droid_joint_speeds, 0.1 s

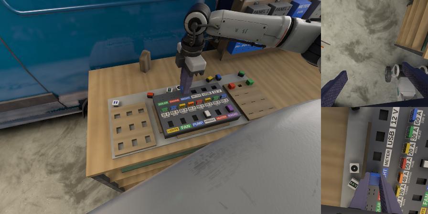R joints 78 60 -81 104 -96 90 -35, 451 -311 80, 0 0 -100, -98 21 0, 21. L joints 121 79 -92 111 -73 114 -133, 349 400 276, 0 0 -100, 20 -98 0, 128. Torso joints 286. Base. Head -28 53. Camera 135 -34 505, 53 -28 -80, -47 -88 0

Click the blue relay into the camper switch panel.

[-0.07, -0.02, -0.03, -0.02, -0.06, -0.08, 0.01, 1.00, 0.00, 0.00, 0.00, 0.00, 0.00, 0.00, 0.00, 0.00, 0.000, 0.000, 0.000, 0.00, 0.00, 0.00]
